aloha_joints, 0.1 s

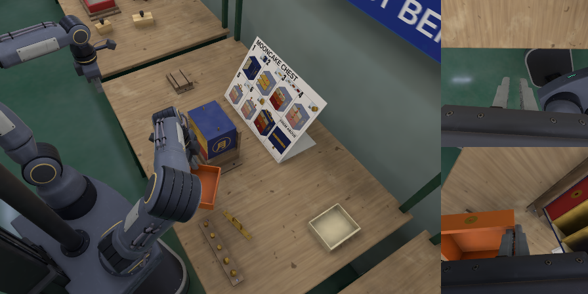R joints 6 19 40 114 -48 73 -64, 386 -152 153, 15 -24 -96, 87 50 1, 2. L joints -16 -1 -9 99 -20 85 -15, 362 269 260, 0 0 -100, -42 -91 0, 16. Torso joints 493. Base. Camera 27 -556 1023, 44 36 -82, 64 -77 0
[-0.284, -0.018, -0.159, 1.726, -0.356, 1.483, -0.266, 0.15, 0.101, 0.336, 0.702, 1.989, -0.832, 1.276, -1.109, 0.02, 0.493, 0.000, 0.000, 0.000]

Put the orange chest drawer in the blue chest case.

[-0.284, -0.019, -0.160, 1.726, -0.356, 1.482, -0.266, 0.15, 0.024, 0.400, 0.762, 1.975, -0.854, 1.303, -1.135, 0.00, 0.493, 0.000, 0.000, 0.000]
